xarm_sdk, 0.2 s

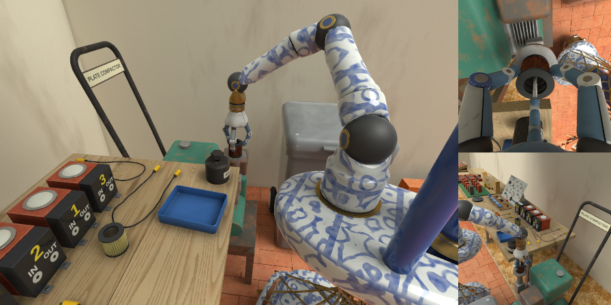R 504 -164 32, 1 1 -100, -98 21 -1, 53, tips 0 -33 147, 30 18 147, -31 18 147. Base. Camera 68 571 536, 45 -71 -54, -84 -54 1
arm.set_servo_cartesian([503.6, -163.8, 31.7, -179.7, 0.6, -102.1])
arm.set_gripper_position(319)
arm.move_thumb(0.0, -33.4, 147.3)
arm.move_index(30.3, 17.6, 146.7)
arm.move_middle(-30.6, 18.2, 146.9)
base.move(0.0, 0.0, 0.0)

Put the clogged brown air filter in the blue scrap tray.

arm.set_servo_cartesian([503.6, -163.8, 31.9, -179.7, 0.6, -102.1])
arm.set_gripper_position(221)
arm.move_thumb(0.0, -25.2, 144.5)
arm.move_index(15.7, 9.7, 142.5)
arm.move_middle(-17.1, 9.4, 142.9)
base.move(-0.1, -0.2, 0.0)
